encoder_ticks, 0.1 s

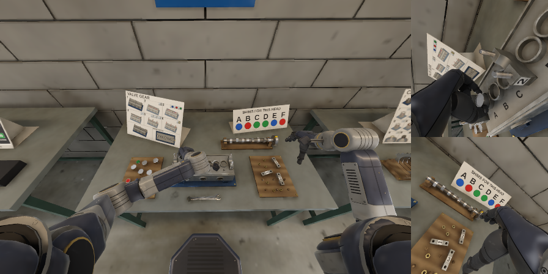R joints 82 49 -64 104 49 -82 2, 467 -392 247, 0 0 -100, 100 0 0, 96, tips 15 -12 123, 21 106 124, 4 106 125, -13 107 122, -28 104 102. L joints 21 39 -84 90 -7 -99 49, 481 114 119, 0 51 -86, -100 -1 0, 13, tips 15 -28 124, 15 -67 125, 7 -45 62, -11 -43 56, -22 -42 51. Torso joints 683. Base. Head 0 49. Camera 111 -3 742, 66 0 -75, 0 -100 0
2976,2602,1320,3235,2606,1120,2070,96,15,-12,123,21,106,124,4,106,125,-13,107,122,-28,104,102,2292,2495,1089,3075,1963,923,2607,13,15,-28,124,15,-67,125,7,-45,62,-11,-43,56,-22,-42,51,683,0,0,2048,2049,2603

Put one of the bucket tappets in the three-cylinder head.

2976,2603,1320,3236,2606,1119,2071,96,15,-12,123,21,106,124,4,106,125,-13,107,122,-28,104,102,2298,2496,1090,3083,1966,917,2601,0,16,-39,122,16,-55,122,7,-45,62,-10,-43,56,-22,-42,51,683,0,0,2048,2048,2603
